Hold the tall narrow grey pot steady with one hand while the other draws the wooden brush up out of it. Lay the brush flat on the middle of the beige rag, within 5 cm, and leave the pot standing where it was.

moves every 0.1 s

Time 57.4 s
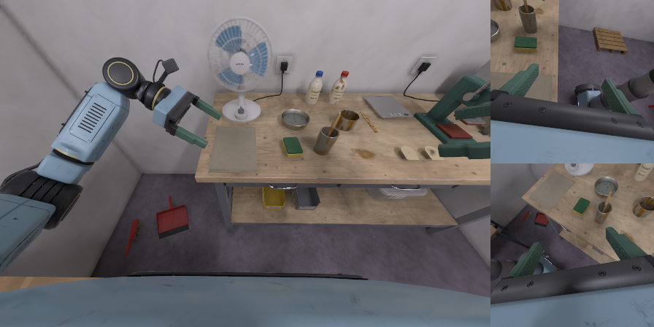C551 R590545306452567557571491570110e633562226 L478568335584552483481498402110e398573286

hold
R500502500 L500502500
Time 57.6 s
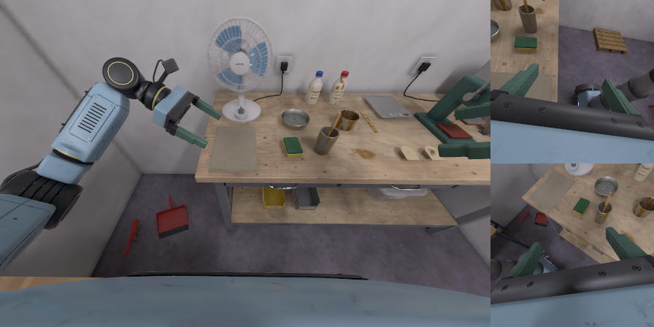C551 R589545306452567557571491570110e633562226 L478568335584552483481498402110e398573286

R500506500e500506500 L500506500e500506500
R500512500e500513500 L500513500e500513500
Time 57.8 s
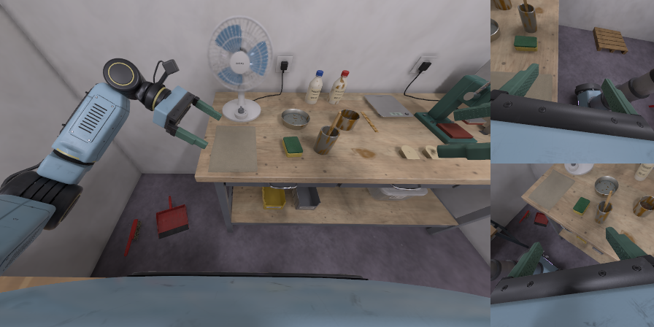C551 R589545306453567557571491570110e633562226 L478569335584552483481498402110e398572286

R500518500e500518500 L500519500e500518500
R500523500e499522499 L500523500e500521499
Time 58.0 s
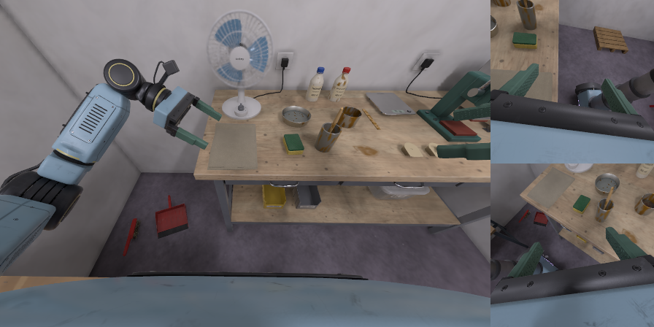C551 R590546306453567557571491570110e633563225 L478569335584552483481498402110e398573286

R500525500e499524499 L500524500e500522499
R500523500e499523499 L500523500e500522499
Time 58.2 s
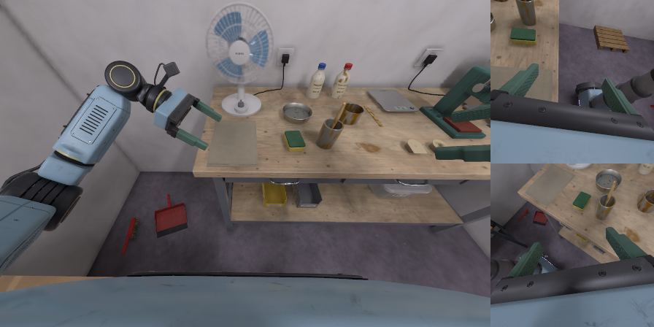C551 R590547306453567557571491570110e632563225 L478570335584552483481498402110e398572286

R500521500e500521500 L500521500e500521500
R500521500e500521500 L500520500e500521500
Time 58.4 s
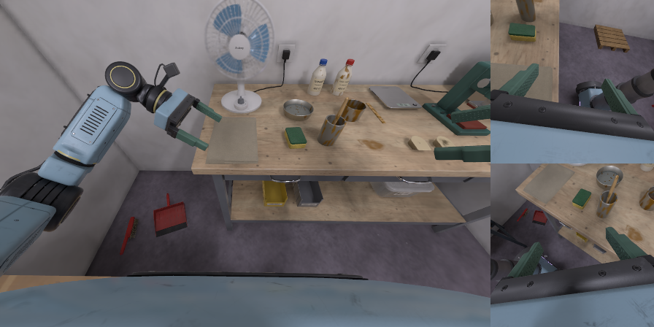C551 R590547306453567557571490570110e632563225 L478570335584552483481498402110e398572285

R500521500e500521500 L500520500e500521500
R500520500e500520500 L500520500e500520500
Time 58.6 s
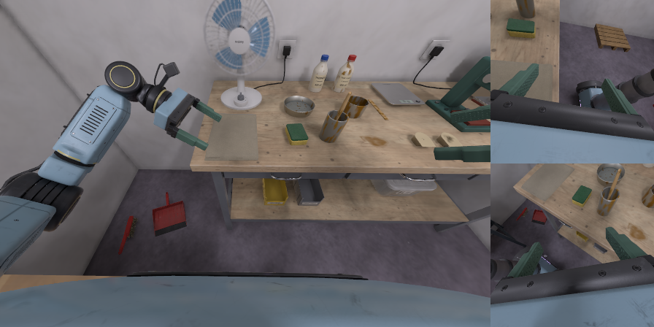C551 R590547306452567557571491570110e632563225 L478570335584552483481498402110e398572286

R500519500e501519500 L500520500e500520500
R500520500e500520500 L500521500e500520500
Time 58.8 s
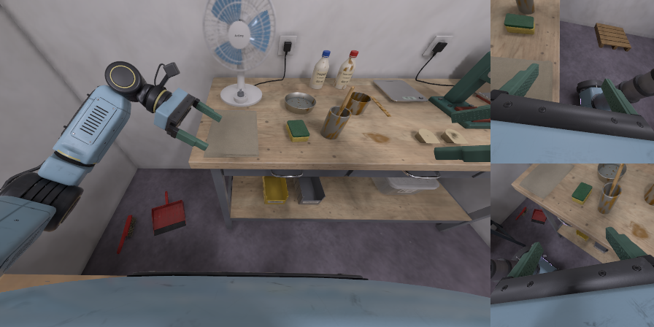C551 R590547306453567557571490570110e632563225 L478570335584552483481498402110e398572286

R500519500e500520500 L500519500e500520500
R500520500e500520500 L500519500e500520500
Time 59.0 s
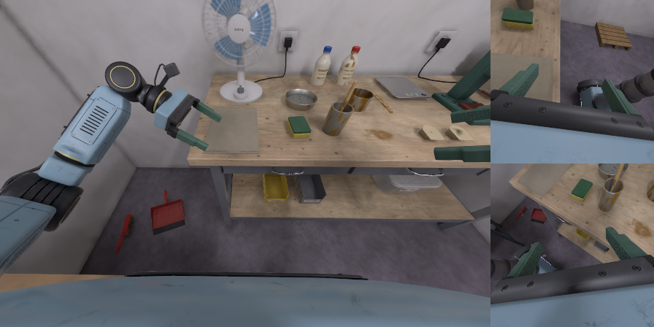C551 R589547306452567557571491570110e632564225 L478570335584552483481498402110e398573285

R500520500e500520500 L500520500e500520501
R500520500e500520500 L500521500e500520500
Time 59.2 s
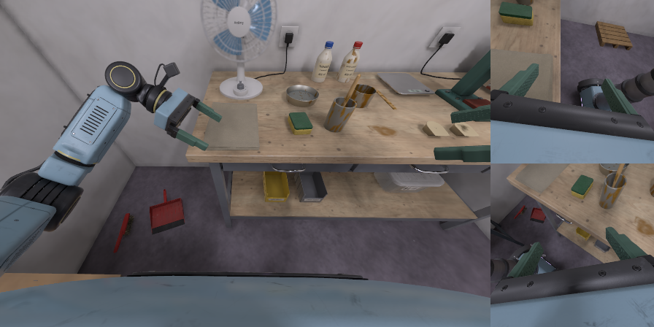C551 R590547306453567557571491570110e632564225 L478570335584552483481498402110e398573286

R500519500e500519500 L500519500e500519501
R500517500e501518501 L500517500e500519501
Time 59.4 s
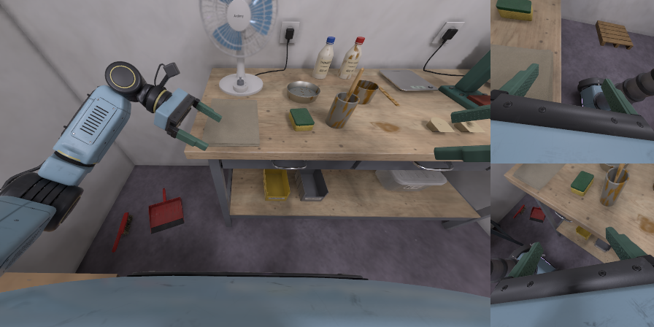C551 R589547306452567557571491570110e632563225 L478570335584552483481498402110e398572286

R500514500e503515502 L500513500e500517503
R500508500e502509502 L500508500e500511502
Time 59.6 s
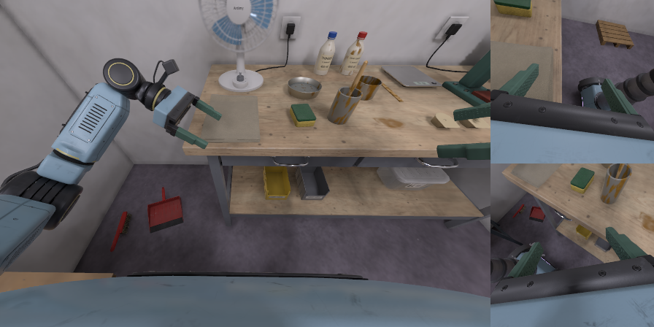C551 R589545306452567557571491570110e633562225 L478568335584552483481498402110e398572286

hold
L500500500
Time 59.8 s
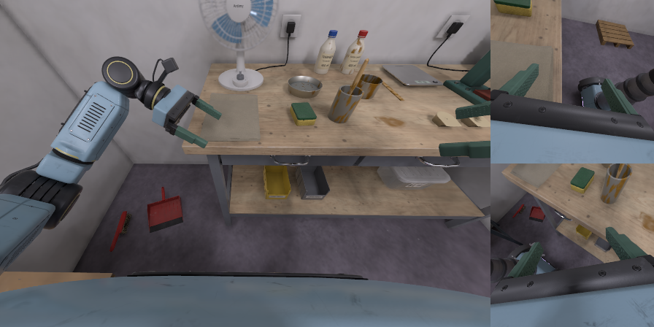C551 R589545306453567557571490570110e633562226 L478568335584552483481498402110e398573286

hold
hold
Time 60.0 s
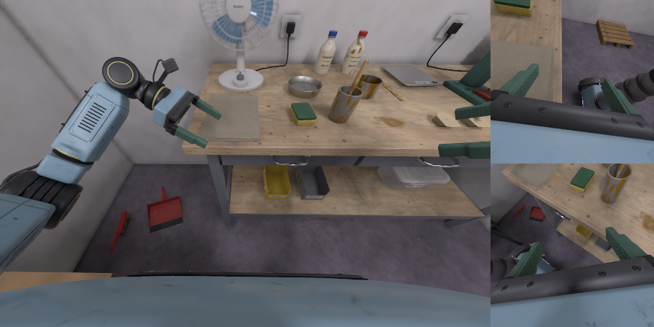C551 R589545306453567557571491570110e633562226 L478568335584552483481498402110e398573286

hold
R501502504501500501500 L505497504500498499500
